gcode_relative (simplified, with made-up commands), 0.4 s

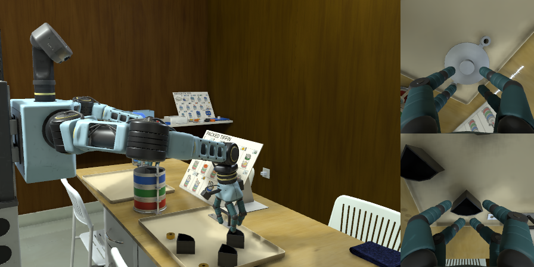R 500 -407 81, 14 -1 -99, 6 100 0, 51, tips 19 -34 131, 19 33 131, -19 12 131, -19 -11 132. L 530 256 84, 0 0 -100, 84 54 0, 40, tips 19 28 131, 19 -28 131, -19 -28 131, -19 28 131. Base. Camera -167 -1255 524, 54 83 -16, 84 -54 1

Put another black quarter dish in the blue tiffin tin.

T1 G91 G1 X0.0 Y-0.3 Z-2.4 A0.0 B0.0 C0.0 S23.2
T1 M100 (thumb) 0.0 15.0 0.1
T1 M100 (index) 0.0 -12.8 0.1
T1 M100 (middle) 0.0 3.6 0.0
T1 M100 (ring) 0.0 -4.4 0.3
T2 G91 G1 X0.0 Y0.0 Z0.0 A0.0 B0.0 C0.0 S40.1
